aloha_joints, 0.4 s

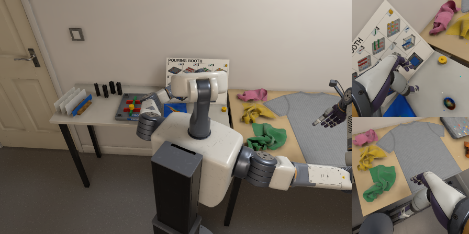R joints 67 64 -37 89 84 -100 50, 541 -392 1074, -24 49 -84, 85 -31 -42, 96, tips 15 -12 123, 21 106 124, 4 106 125, -13 107 122, -28 104 102. L joints 63 34 -54 82 39 -78 44, 697 228 920, 0 0 -100, -99 -13 0, 55, tips 15 -12 125, 24 -81 126, 6 -82 125, -10 -40 66, -22 -39 60. Torso joints 660. Base. Camera -534 -234 1846, 67 37 -65, 48 -88 -1
[1.097, 0.600, -0.939, 1.435, 0.681, -1.368, 0.766, 0.57, 0.015, -0.012, 0.125, 0.024, -0.081, 0.126, 0.006, -0.082, 0.125, -0.010, -0.040, 0.066, -0.022, -0.039, 0.060, 1.173, 1.126, -0.648, 1.555, 1.464, -1.739, 0.879, 1.00, 0.015, -0.012, 0.123, 0.021, 0.106, 0.124, 0.004, 0.106, 0.125, -0.013, 0.107, 0.122, -0.028, 0.104, 0.102, 0.660, 0.000, 0.000, 0.000]

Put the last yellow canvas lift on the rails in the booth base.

[1.148, 0.386, -0.975, 1.155, 0.708, -1.200, 0.549, 0.57, 0.015, -0.012, 0.125, 0.024, -0.081, 0.126, 0.006, -0.082, 0.125, -0.010, -0.040, 0.065, -0.021, -0.039, 0.060, 1.173, 1.125, -0.648, 1.555, 1.465, -1.739, 0.880, 1.00, 0.015, -0.012, 0.123, 0.021, 0.106, 0.124, 0.004, 0.106, 0.125, -0.013, 0.107, 0.122, -0.028, 0.104, 0.102, 0.660, 0.000, 0.000, 0.000]
